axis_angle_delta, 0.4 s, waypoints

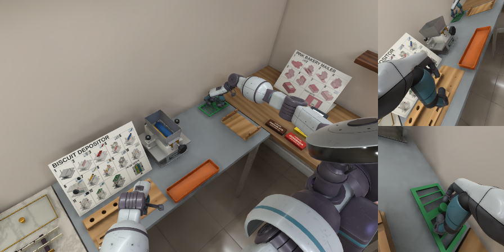R 879 -472 865, 0 0 -100, 82 57 0, 25, tips 24 27 133, 25 90 135, 9 54 93. L 524 332 994, 1 0 -100, -79 61 -1, 22, tips 25 -29 133, 25 -87 135, 9 -54 92. Base. Camera 27 564 2052, 50 -47 -73, -66 -75 4

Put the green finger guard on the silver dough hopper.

right position: 0.0 0.0 0.1; gripper: 1.5; thumb: 0.0 0.5 0.0; index: 0.1 -0.9 0.0; middle: 0.0 0.0 -0.1
left position: 0.0 0.0 0.0; rotation: 0.00 0.19 0.98 0.6; gripper: 2.2; thumb: 0.0 0.0 0.0; index: 0.0 0.0 0.0; middle: 0.0 0.0 0.0
base: 0.0 0.0 0.0
